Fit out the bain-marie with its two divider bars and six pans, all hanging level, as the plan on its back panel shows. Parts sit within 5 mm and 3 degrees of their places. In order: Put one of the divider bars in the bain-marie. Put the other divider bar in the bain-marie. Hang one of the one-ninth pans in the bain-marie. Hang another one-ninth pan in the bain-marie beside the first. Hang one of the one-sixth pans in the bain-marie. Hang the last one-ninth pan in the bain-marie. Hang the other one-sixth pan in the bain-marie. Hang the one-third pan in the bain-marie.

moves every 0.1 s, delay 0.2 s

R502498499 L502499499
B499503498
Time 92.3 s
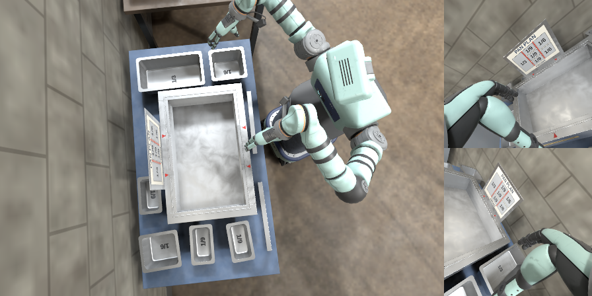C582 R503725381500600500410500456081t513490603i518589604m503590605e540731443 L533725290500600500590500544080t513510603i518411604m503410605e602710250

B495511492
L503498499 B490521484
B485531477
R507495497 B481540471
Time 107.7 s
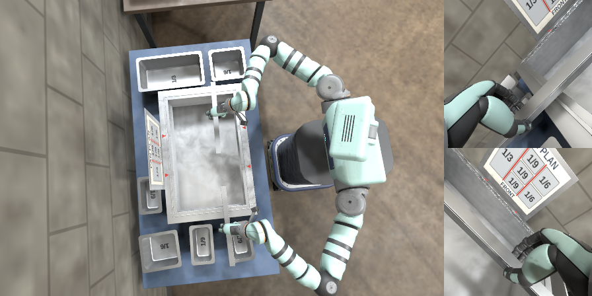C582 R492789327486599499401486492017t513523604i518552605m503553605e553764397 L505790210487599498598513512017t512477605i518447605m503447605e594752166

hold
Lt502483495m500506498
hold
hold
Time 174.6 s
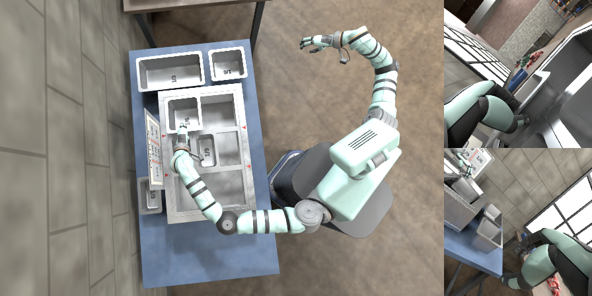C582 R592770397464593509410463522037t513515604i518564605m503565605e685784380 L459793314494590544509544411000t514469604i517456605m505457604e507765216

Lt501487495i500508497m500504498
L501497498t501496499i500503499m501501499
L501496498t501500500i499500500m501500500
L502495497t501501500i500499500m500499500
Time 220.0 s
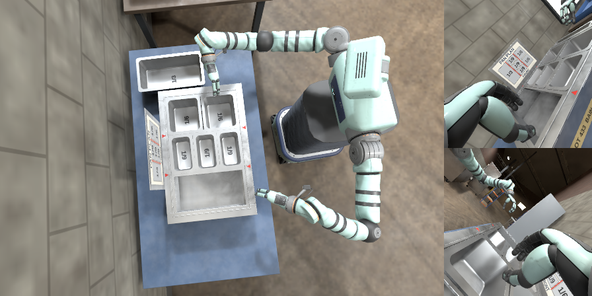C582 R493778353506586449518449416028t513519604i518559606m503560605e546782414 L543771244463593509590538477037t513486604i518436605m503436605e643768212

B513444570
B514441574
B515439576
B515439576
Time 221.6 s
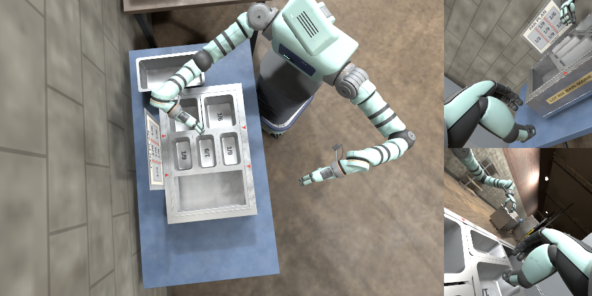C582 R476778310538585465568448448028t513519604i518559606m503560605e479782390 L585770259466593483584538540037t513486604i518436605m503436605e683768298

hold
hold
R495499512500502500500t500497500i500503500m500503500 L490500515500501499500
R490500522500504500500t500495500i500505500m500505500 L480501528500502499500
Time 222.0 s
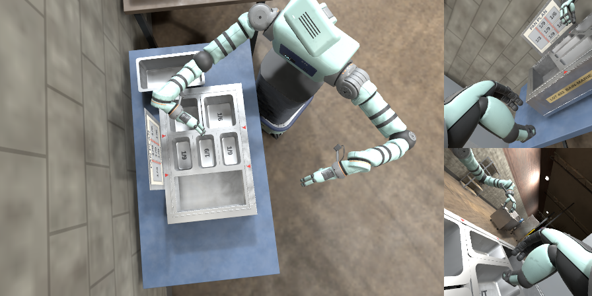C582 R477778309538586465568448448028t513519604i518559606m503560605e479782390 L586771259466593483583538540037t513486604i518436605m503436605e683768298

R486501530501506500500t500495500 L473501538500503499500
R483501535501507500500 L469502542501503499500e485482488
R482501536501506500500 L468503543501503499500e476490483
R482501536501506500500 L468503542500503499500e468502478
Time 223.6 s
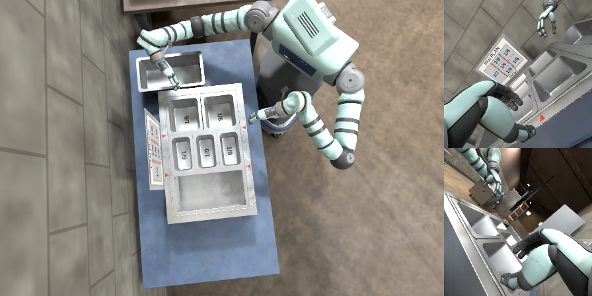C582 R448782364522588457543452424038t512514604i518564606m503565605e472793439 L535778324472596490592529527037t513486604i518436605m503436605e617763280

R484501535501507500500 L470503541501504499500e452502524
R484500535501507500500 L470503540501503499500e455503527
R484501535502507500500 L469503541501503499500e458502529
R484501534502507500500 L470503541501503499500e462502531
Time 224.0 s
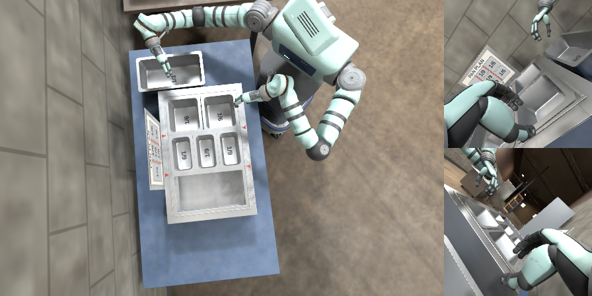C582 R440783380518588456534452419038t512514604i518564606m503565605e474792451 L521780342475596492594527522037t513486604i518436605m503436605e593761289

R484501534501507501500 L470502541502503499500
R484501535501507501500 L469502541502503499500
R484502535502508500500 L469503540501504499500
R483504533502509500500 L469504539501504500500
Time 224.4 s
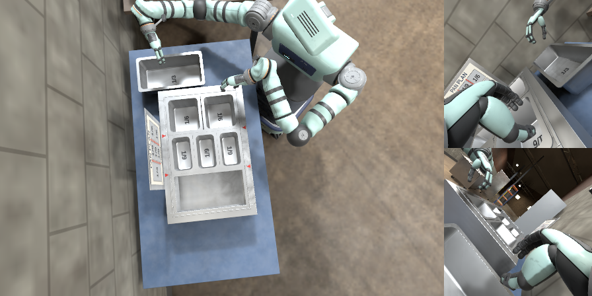C582 R432784395513589456525454415038t512514604i518564606m503565605e477790459 L507782361477597494595524519038t513486604i518436605m503436605e575760303

R484509531501508500500e503501505 L468507538502504500500
R485515527501507501500 L468512536502504499500e481501538
R491523513 L472516526e487497529
R497528500501501500500 L485511511e494500514
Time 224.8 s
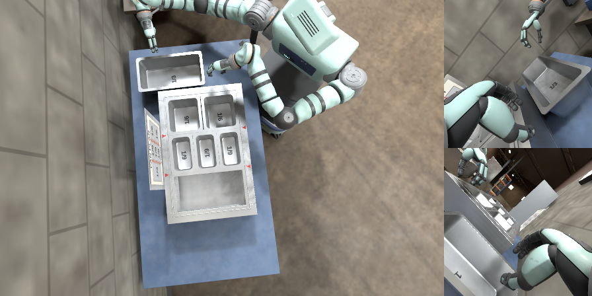C582 R424787410507589456514455412038t512514604i518564606m503565605e479789465 L493785379479598496597521514038t513486604i518436605m503436605e563760321

R500518495
hold
hold
hold
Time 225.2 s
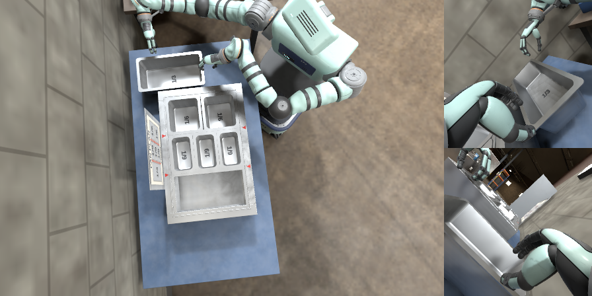C582 R421798413506590456511456411038t512514604i518564606m503565605e480794463 L485791386480598497597520512038t513486604i518436605m503436605e560759329

hold
hold
R502498499
L502499499
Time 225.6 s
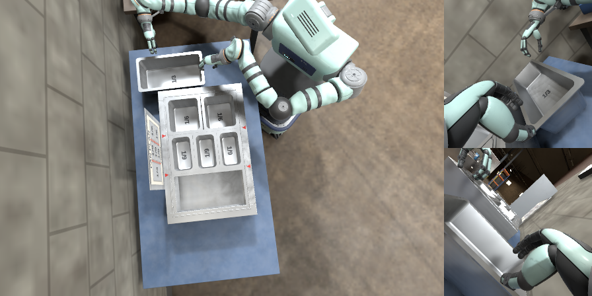C582 R421798413506590456511456411038t512514604i518564606m503565605e480794463 L485790386479598497597521512038t513486604i518436605m503436605e560759328

R502498499
L502498499
hold
hold
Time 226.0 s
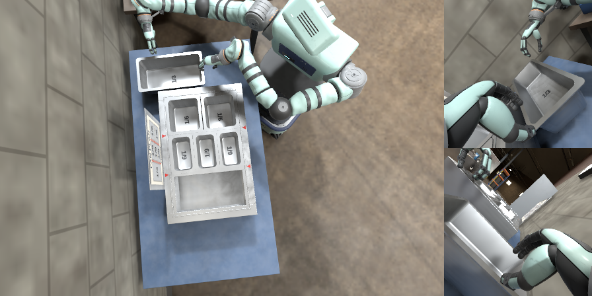C582 R421798412506590456511456411038t512514604i518564606m503565605e480794463 L485791386479598497597521512038t513486604i518436605m503436605e560760328

R501498499
R501498497 L501498498 B498500499
R500497494 L500498495 B496499498
R500497492 L500498493 B494498498
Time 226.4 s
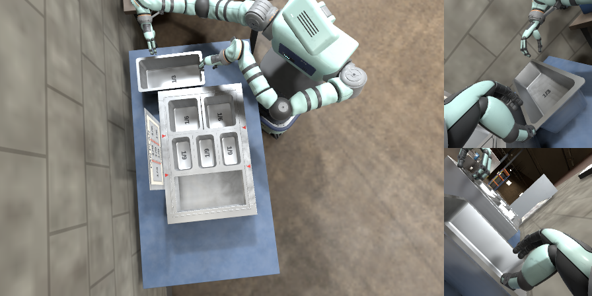C582 R421798412506590456511456411038t512514604i518564606m503565605e480794463 L485790385480598497597521512038t513486604i518436605m503436605e560760328

R499498490500499500500 L499498491500499500500 B493498497
R498499487 L499498488 B491498496
R497498484500499501500 L499498485500499500500 B489497495
R497497481 L498498484 B488496494
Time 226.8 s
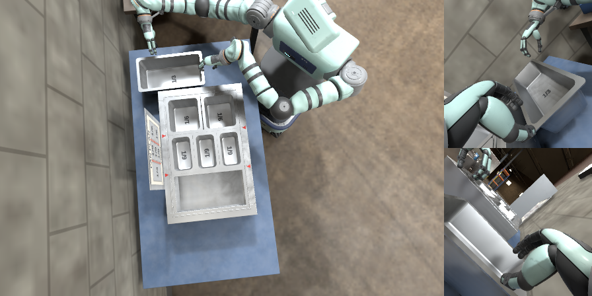C582 R421798412506590456511456411038t512514604i518564606m503565605e480794463 L485790385480598498597520512038t513486604i518436605m503436605e561760329

R497497480500499500500 L497499484500498500500 B487496493
R496498479500499500500 L497499482 B486496493
R496498478500499501500 L497498480 B485496493
R496497477500498501500 L497498480500499501500 B485496493
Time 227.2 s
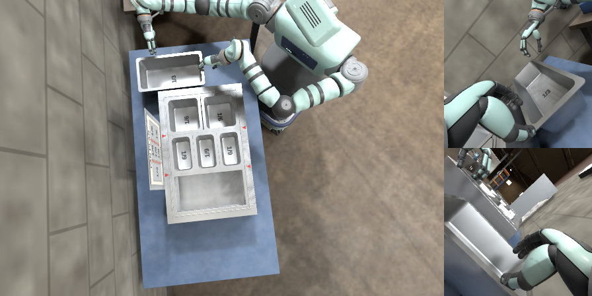C582 R421798412506590457511456411038t512514604i518564606m503565605e480793465 L485791385480598498597520512038t513486604i518436605m503436605e563761331

R496497477 L498498480500498501500 B485496493
R496498477499499500500 L497498480500498500500 B485496493
R496498478499499500500 L497498481 B485496493
R496498479500499500500 L497499482499499500500 B486497494
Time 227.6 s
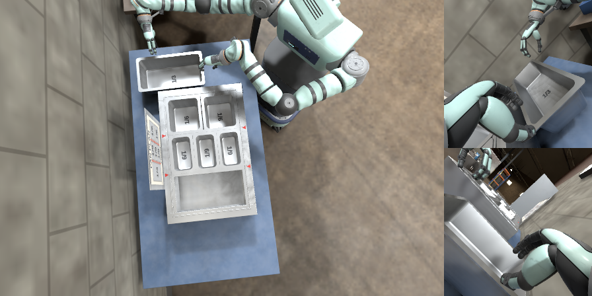C582 R421797412505590457511456411038t512514604i518564606m503565605e480791466 L485790385479598498597521512038t513486604i518436605m503436605e567762333

R497498481 L498499483499498500500 B487497494
R497497481500499501500 L498498484 B488497494
R497498484 L498498486 B489497495
R498498486 L498498488500499501500 B490497496
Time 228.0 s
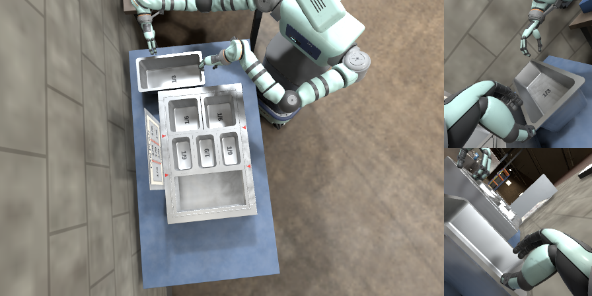C582 R421798412506590456511456411038t512514604i518564606m503565605e481788466 L485790385480598497597520512038t513486604i518436605m503436605e570762336

R499498489500500500500 L499498490 B492498497
R500498492500499500500 L500498492500499500500 B494498497
R501498494 L501499494 B496499498
R501498496
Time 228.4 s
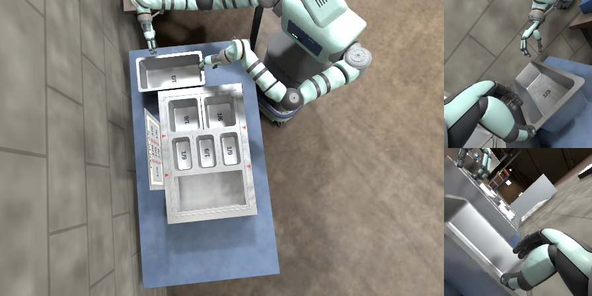C582 R421798412506590456511456411038t512514604i518564606m503565605e482786466 L485790385479598497597521512038t513486604i518436605m503436605e572763338

hold
hold
hold
hold
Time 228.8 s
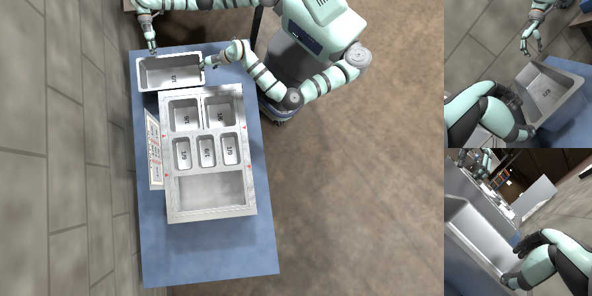C582 R421798412506590457511456411038t512514604i518564606m503565605e482785466 L485791385480598497597521512038t513486604i518436605m503436605e572763339

R503502499 L495509502
R504506496 L488520503
R503508495 L486524504
R503507496 L487522504
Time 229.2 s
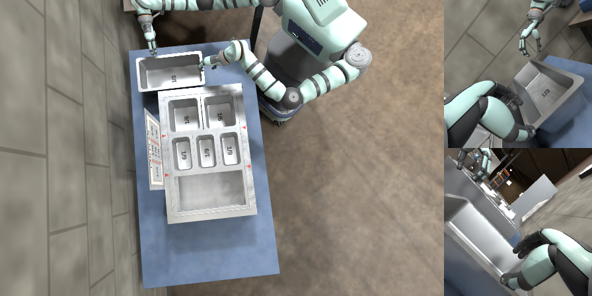C582 R421799411506590456511456411038t512514604i518564606m503565605e483786466 L483794386480598497597521512038t513486604i518436605m503436605e572764340

L493513503
R503499500
hold
hold
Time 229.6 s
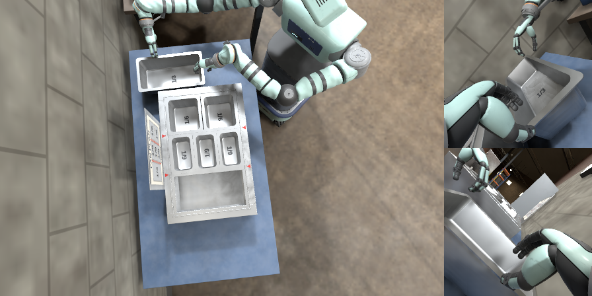C582 R422802410506590456511456411038t512514604i518564606m503565605e483788465 L478802387480598497597520512038t513486604i518436605m503436605e570768345

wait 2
L501498500
R503497500
L502498500
hold
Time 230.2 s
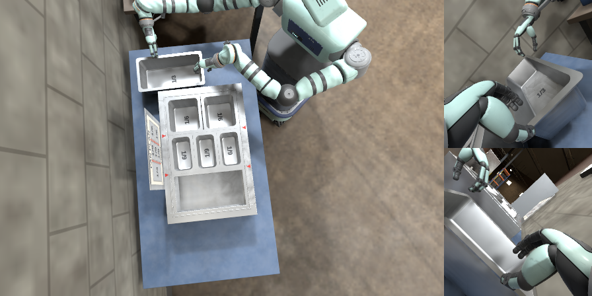C582 R422802410506590456511456411038t512514604i518564606m503565605e483788465 L478802387480598497597521512038t513486604i518436605m503436605e570769345

hold
R502507500 L500507500
R503516498 L499516501
R503520497 L499520501501500501500
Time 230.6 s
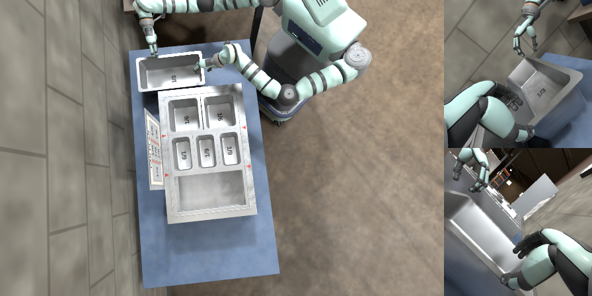C582 R422802410506590456511456411038t512514604i518564606m503565605e483788465 L478802387480598497597521512038t513486604i518436605m503436605e570769345

R502520497t500504500i500497500m500497500 L498520500t500497500i500502500m500503500
R503516495t500506500i500494500m500495500 L496516500t500495500i500504500m500505500
R504510494i500494500m500495500 L495511500t500495500i500505500m500505500
R503504496t500505500i500494500m500495500 L498505499t500496500i500504500m500505500
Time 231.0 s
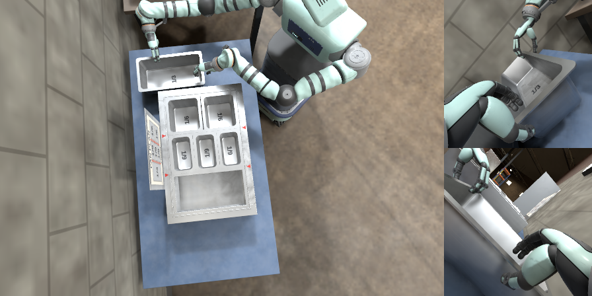C582 R422812408506590456511456411035t513516604i518563606m503563605e485791464 L477812387479598498597521512035t513485604i518437605m504437605e570774347

Rt500504500m500495500 Lt500496500i500504500m500505500
R502497500500500501500t500501500m500499500 Li500504500
Rt501507499i500494499m500497499 Lt500496500i500504500m500505500
Rt500504500i500494500m500495500 Lt500496500i500504500m500505500
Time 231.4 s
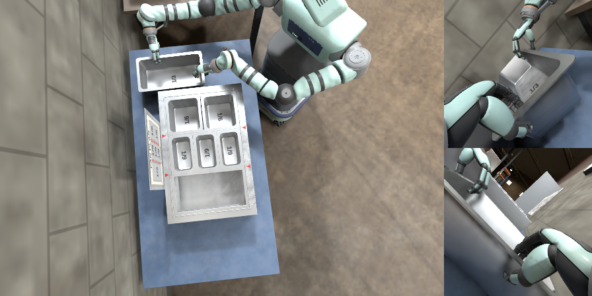C582 R422814407506590456511456411022t513522604i518556606m503557605e485793463 L475814387479598498597521512024t513479604i518442605m504444605e569775348

Rt500504500i500495500 Lt500496500i500504500m500505500
Rt500503500i500495500m500495500 Lt499496500i500504500m500506500
Rt500503500i500494500m500495500 Lt499496500i500505500m500506500
Rt500504500i500495500m500495500 Lt500496500i500505500m500506500
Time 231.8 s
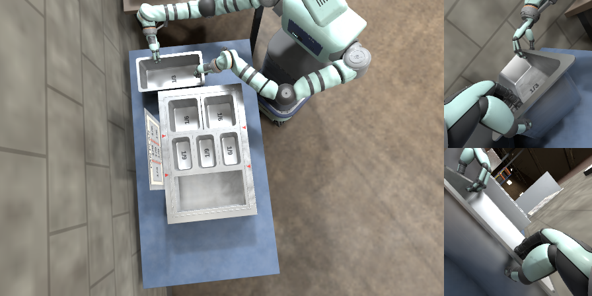C582 R422814407505590456511456411013t513526604i518550605m503552605e485793463 L475814387479598498597521512014t513475604i518447605m504449606e569775348

Ri500494500m500495500 Lt500496500i500505500m500506500
Rt500504500i500496500m500495500 Lt500496500i500505500m500501499
Rt500504500i500499499m500495500 Lt500501500i500505500
Rt500501499i499495498m500499499 Lt500499500i500503500m500503499
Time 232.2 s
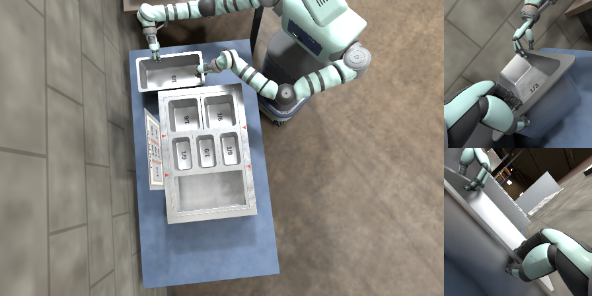C582 R422814407505590456511456411003t513530604i518546606m503546605e485793463 L475814387479598498597521512004t513471605i518453605m503455606e569775348

Rt500509497i499489496m500498498 Lt501491497i500505498m500506498
R502499501t501517493i499485494m500496497 Lt502483494i499509495m500508497
Rt502522491i498485493m500495497 Lt502480492i499512494m501510496
Ri496487494 Lm501510495
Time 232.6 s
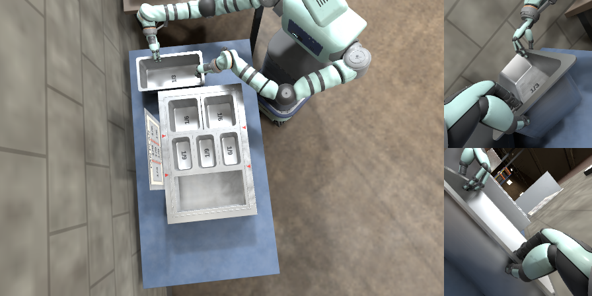C582 R423814407505590457511456411002t513529605i518544606m503543604e485793463 L475814387479598498597521512001t513469604i518455606m503455606e569775349

Rt501521492m501498499 Lt501484494
hold
hold
hold
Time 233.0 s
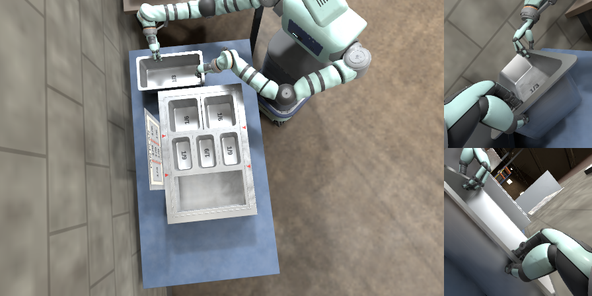C582 R422814407505590457511457410000t514529605i523541605m504541603e485793463 L475814387478598498597522512000t513467603i519456605m503456606e569775348

hold
Rt502522491i493487494 L501499501
hold
hold
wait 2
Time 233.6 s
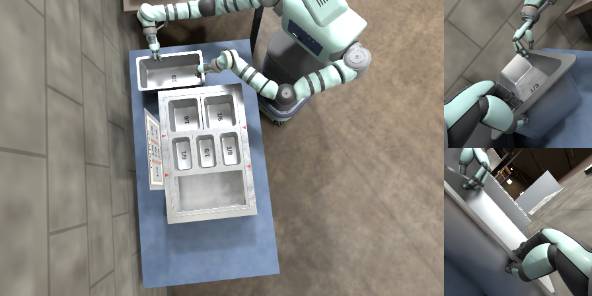C582 R422814407505590457511457410000t514530604i520541605m504542604e485793463 L475814387478598498597522512000t513468603i519456605m503456606e569776349

R502491500 L501486500500499498500
R502484500 L501474500
R503478500 L503472500499500503500e499485496
R503474500 L504476500498500508500
R503470501499500500500 L504478500498500513500
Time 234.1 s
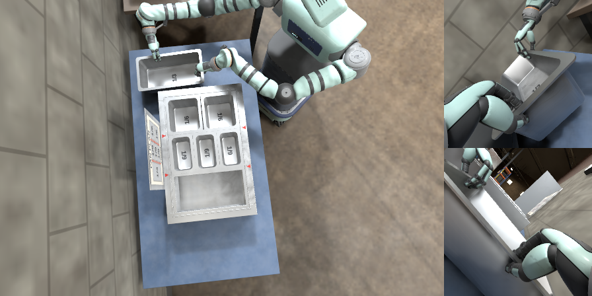C582 R422812407505590457511457411000t514530604i520542605m504542604e485792463 L475809387479598498597521513000t513467603i519457605m503456606e569773349

R503472501 L504479500498500515500
R503476500 L504483500499500514500
R502478500 L503484501499500511500
R502473501499499500500 L503477501499500506500
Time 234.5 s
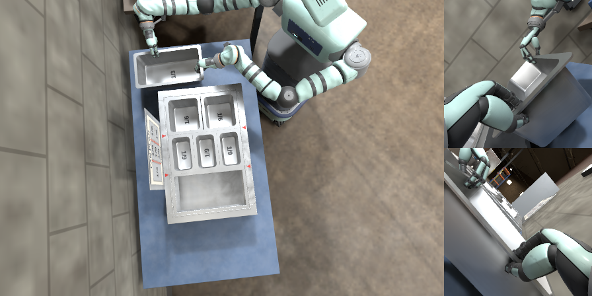C582 R422801407505590457511457411000t514530604i520542605m504542604e483788464 L475800387462592495592538512000t513467604i519457605m503457606e571771344

R503466501 L502469500
R503457501 L502458500e497476500
R504450500 L504451499e497471499
R511451495 L510452495e501474494
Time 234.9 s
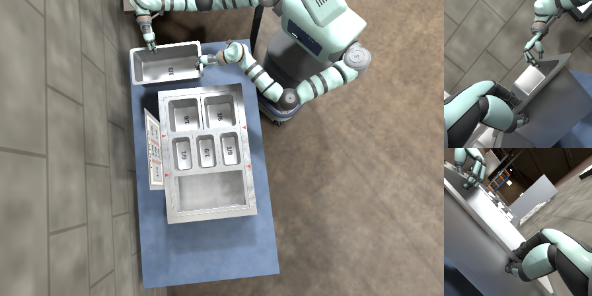C582 R422790407506590457511456411000t514530604i520542605m504542604e482783464 L475790387453588494587547511000t513467604i519457605m503457606e571770342

R518457489 L518458489t502484493i497511494e507480487
R529473481 L529473481e515491476
R539488475 L539489474e523501466
R543497472 L543498471i502511496m501509495e528506463
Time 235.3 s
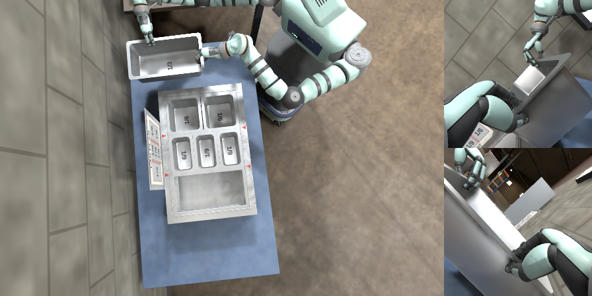C582 R426771404506590457511457411000t514530604i520542605m504542604e480775463 L479771385453588494588547511000t513467604i518456605m503457606e572758338

R544498471 L543499470e531506465
R544498472 L543498471e533505468
R543498473t503521491i496487494m500496498 L542499473e535504470
R537497477 L536499476
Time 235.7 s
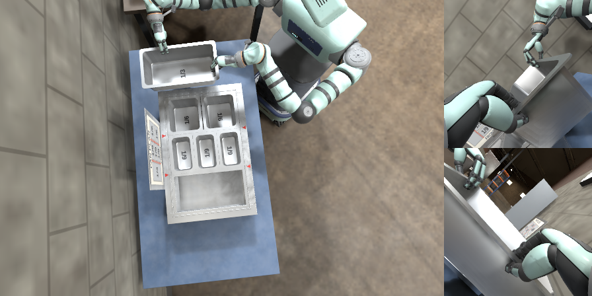C582 R443769392505590457511457410000t514530604i520542605m504542604e482783465 L496769373453588494587548511000t513467603i517456605m503456606e584759323

R530498481 L529499481
R517498490 L517499490
L506499497
hold
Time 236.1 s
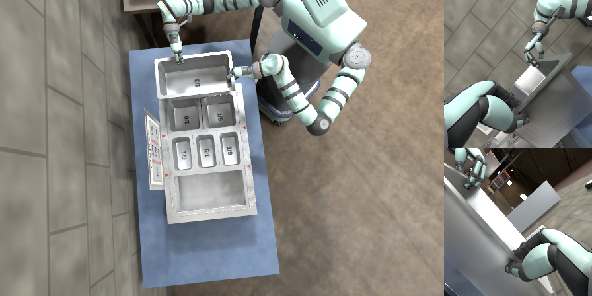C582 R458769382505590457511457411000t514530604i519541605m504542604e483788463 L511769362453588494587548511000t513467603i517457605m503457606e598760312

hold
R503497500
Re498492509
Re496480523
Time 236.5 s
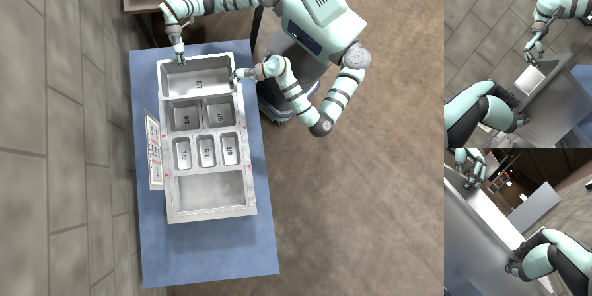C582 R459769381506590457511456411000t514530604i519542605m504542604e483789463 L512769361453588494588547511000t513467603i517457605m503457606e599760311

R502496501e495472528
Re497468527
Re499467524 Lt501484494i499510495
Re500468519
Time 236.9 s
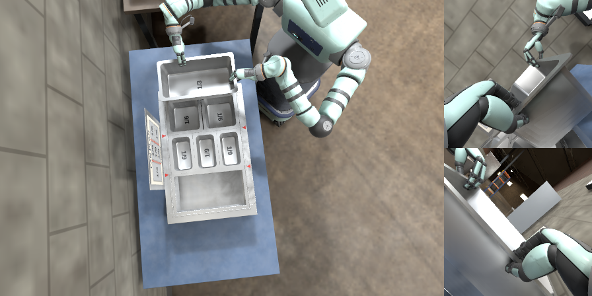C582 R459769381506590457512456411000t514530604i519542605m504542604e482781472 L512769361453588494588547511000t513468603i517457605m503457606e600760311

R502497501e500481510
Re500494502
hold
hold
